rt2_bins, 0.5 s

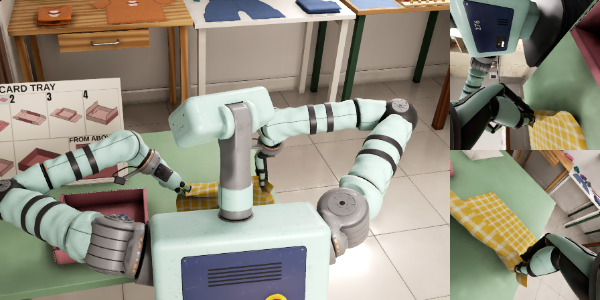R 426 -133 110, -36 2 -93, 93 -6 -36, 0, tips 13 33 106, 19 40 105, 2 38 105. L 420 76 101, 37 -45 -82, 74 67 -4, 0, tips 12 -33 105, 16 -41 105, 2 -39 106. Base. Camera -636 157 972, 81 -14 -57, -16 -99 3

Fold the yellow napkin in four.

0 149 126 128 131 144 127 255 128 128 128 128 128 128 128 128 128 154 126 131 137 152 165 255 128 128 128 128 128 128 128 128 128 128 128 128
